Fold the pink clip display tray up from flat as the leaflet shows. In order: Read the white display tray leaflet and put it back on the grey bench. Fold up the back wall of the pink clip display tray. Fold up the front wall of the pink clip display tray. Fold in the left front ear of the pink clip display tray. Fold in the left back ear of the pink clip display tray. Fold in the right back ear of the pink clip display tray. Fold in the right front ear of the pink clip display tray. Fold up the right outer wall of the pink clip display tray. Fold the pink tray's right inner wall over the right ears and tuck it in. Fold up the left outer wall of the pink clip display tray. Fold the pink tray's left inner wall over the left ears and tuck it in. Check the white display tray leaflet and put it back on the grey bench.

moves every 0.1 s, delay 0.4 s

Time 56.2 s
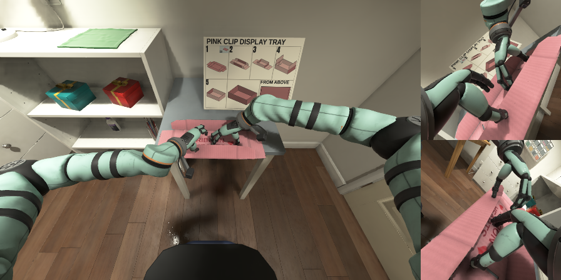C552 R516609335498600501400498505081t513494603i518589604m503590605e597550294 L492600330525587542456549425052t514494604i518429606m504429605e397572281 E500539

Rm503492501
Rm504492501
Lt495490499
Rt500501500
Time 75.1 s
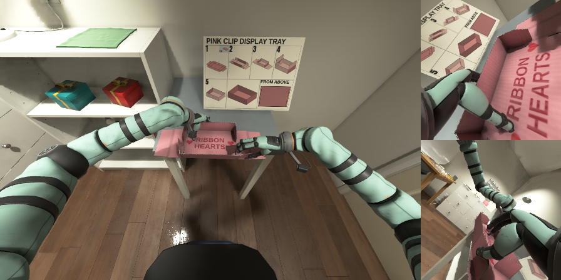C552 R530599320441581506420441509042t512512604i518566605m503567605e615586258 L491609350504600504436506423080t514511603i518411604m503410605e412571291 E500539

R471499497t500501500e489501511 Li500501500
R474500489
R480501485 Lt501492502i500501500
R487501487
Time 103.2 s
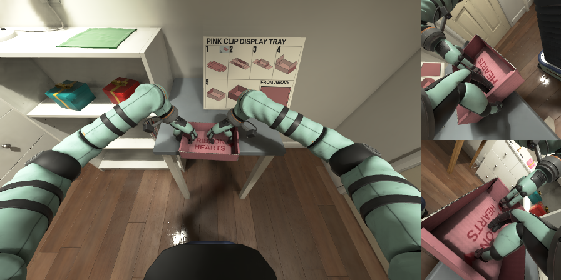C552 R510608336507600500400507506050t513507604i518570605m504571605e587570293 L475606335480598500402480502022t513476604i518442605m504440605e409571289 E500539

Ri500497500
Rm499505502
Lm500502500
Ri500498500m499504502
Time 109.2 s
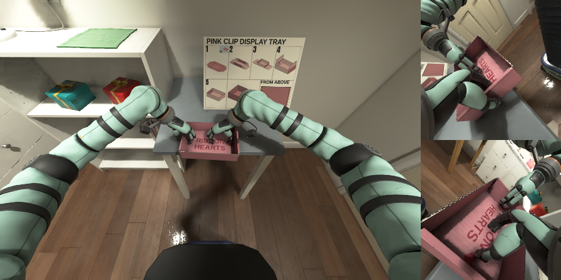C552 R510608336507600500400507506051t513507604i518571606m503571605e588571293 L474606335489599500401489501018t513468605i518437606m504438606e406574286 E500539

Ri500499499 Lt506463474i499528490m500516494
Lt506465475i499525490
Lt505467477i498520492m500511496
Ri499502500
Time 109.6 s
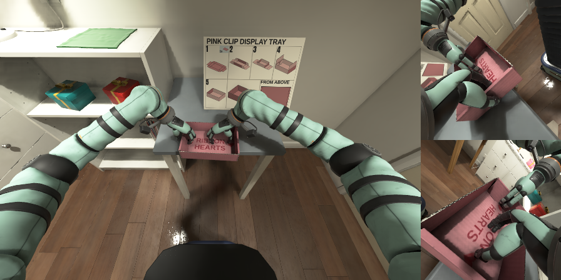C552 R510608336507600500400507506050t513507604i518570606m503571605e588571293 L474606335489599500401489501013t513465604i518440605m504438605e406574286 E500539

Rm499504501
hold
Rm499504502
Ri500502501m500504502
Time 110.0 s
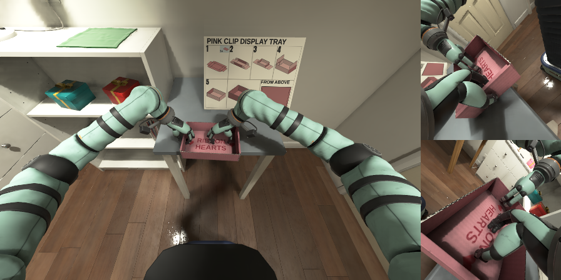C552 R511608336507600500400507506049t513507604i518569605m504569605e588570293 L474606335489599500401489501000t513459602i520447604m503446603e406574286 E500539

Rm500505502
Ri500503501
hold
Ri500503500m500505501
hold
Rm500505501 Lt505468477i495520491m501510496
Ri500503500
Rm500506501
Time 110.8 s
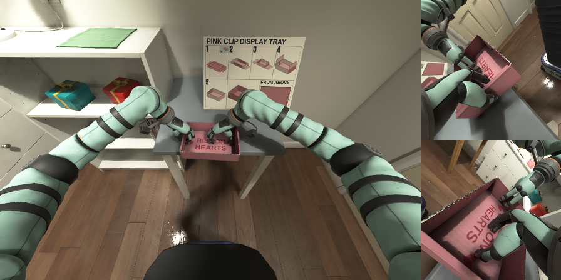C552 R511608336507600500400507506050t513507604i518570605m504570605e588570293 L473606335489599500401489501000t514460603i521447604m504446603e406574286 E500539

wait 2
Ri500503500 Lt502482491i498510497m500505498
Lt500499500i500501500m500501500
Ri500504500m499506501 Lt500501500i500499500m500499500
Lt500501500i500498500m500498500
Lt500501499i500498500m500497500
Lt500501499i501497500m500497500
Lt500511500i500494501m500495501
Ri501503500 Lt500516501i498495501
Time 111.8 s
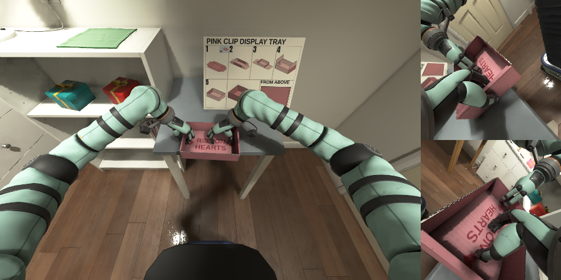C552 R511608336507600500400507506051t513507604i518571605m503571605e588570293 L474606335489599500401489501005t513463604i520446604m504445604e406574286 E500539

Lm500498501
Lt499507500i498500500m500501500
L500494500t499505500i499499500m499499500
L501485500500500501500i499500500m499500500
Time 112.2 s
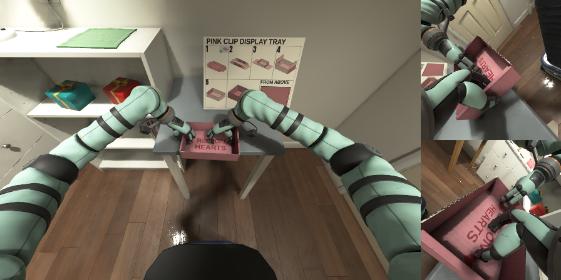C552 R511608336507600500400507506051t513507604i517571605m503571605e588570293 L474606335489599500401489501015t513469603i521441605m504441604e406574286 E500539

L501478501t500504500i499499500m500499500
L499476502500500500500
L495478501
L490483500
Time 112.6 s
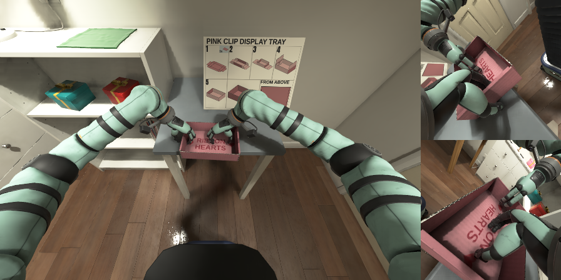C552 R511608336507600500400507506051t513507604i518571605m503571605e588570293 L474604335489599500401489501028t513480604i518440605m504440605e406572287 E500539

L489491500500500501500
L492499500
L496505500
L498508499e503509498
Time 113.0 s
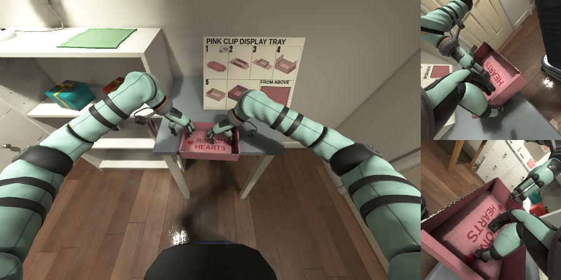C552 R511608336507600500400507506051t513507604i518571605m503571605e587570293 L472595335489599500401489501031t513483604i517439605m504439605e404566288 E500539

L499506499
L499505500t500500501
Ri501502500 L499505500i501499501
hold
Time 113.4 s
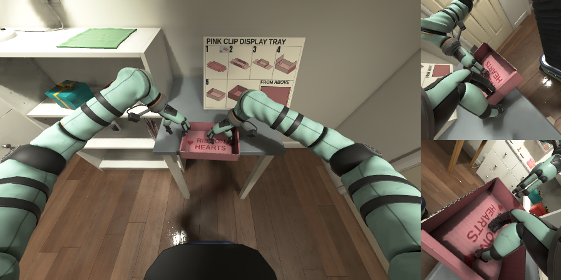C552 R511608336507600500400507506051t513507604i518571605m503571605e588570293 L470595335488599500401488501031t513483604i517439605m504439605e404567287 E500539

Li501498501
hold
Rm500504502 Li501497501
Ri501501501 L497499499500500500500t500503499i501493501m500496500
